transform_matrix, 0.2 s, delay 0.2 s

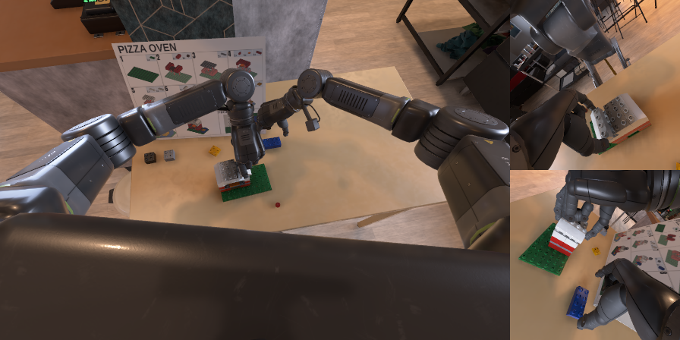R 451 -7 72, 1 0 -100, -16 99 0, 60, tips 15 -6 124, 16 95 127, 6 44 74, -10 40 66, -21 39 60. L 324 62 106, -1 1 -100, 95 32 -1, 39, tips 15 -9 124, 15 -81 125, 6 -45 63, -10 -43 56, -22 -42 51. Base. Head 5 66. Camera 57 4 693, 39 4 -92, 9 -100 0
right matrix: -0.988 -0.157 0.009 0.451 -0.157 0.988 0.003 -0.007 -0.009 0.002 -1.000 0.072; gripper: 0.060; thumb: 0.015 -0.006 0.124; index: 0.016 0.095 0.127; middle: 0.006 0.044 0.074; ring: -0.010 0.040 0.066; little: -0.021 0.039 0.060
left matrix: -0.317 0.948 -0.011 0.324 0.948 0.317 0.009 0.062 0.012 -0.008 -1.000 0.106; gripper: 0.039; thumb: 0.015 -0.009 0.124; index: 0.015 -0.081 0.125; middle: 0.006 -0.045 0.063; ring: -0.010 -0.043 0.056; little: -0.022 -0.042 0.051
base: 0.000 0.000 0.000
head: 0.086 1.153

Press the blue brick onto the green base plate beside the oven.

right matrix: -0.965 -0.262 0.004 0.459 -0.262 0.965 0.005 -0.014 -0.006 0.004 -1.000 0.049; index: 0.016 0.099 0.126; middle: 0.006 0.043 0.074; little: -0.021 0.039 0.059
left matrix: -0.317 0.949 -0.007 0.323 0.949 0.317 0.002 0.062 0.004 -0.006 -1.000 0.100; gripper: 0.023; thumb: 0.017 -0.043 0.118; index: 0.018 -0.048 0.117
